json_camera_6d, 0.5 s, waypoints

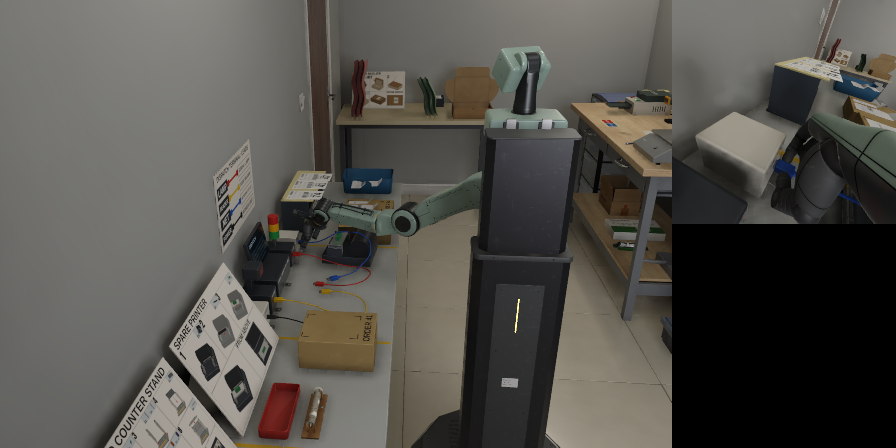R -135 81 2377, -35 84 41, 4 -43 90, 7, tips 21 37 128, 24 72 132, 8 54 75, -14 52 67. Base. Camera 1059, -3 -91 -40
{"arm": {"position": [-0.135, 0.081, 2.377], "rotation": [-0.935, -0.336, -0.112, 0.044, -0.425, 0.904], "gripper": 0.007, "thumb": [0.021, 0.037, 0.128], "index": [0.024, 0.072, 0.132], "middle": [0.008, 0.054, 0.075], "ring": [-0.014, 0.052, 0.067]}, "base": [0.000, 0.000, 0.000]}

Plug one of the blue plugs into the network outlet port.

{"arm": {"position": [-0.125, 0.081, 2.377], "rotation": [-0.935, -0.336, -0.113, 0.044, -0.426, 0.904], "gripper": 0.004, "thumb": [0.023, 0.038, 0.128], "index": [0.024, 0.072, 0.130], "middle": [0.008, 0.052, 0.089], "ring": [-0.014, 0.048, 0.080]}, "base": [0.000, 0.000, 0.000]}
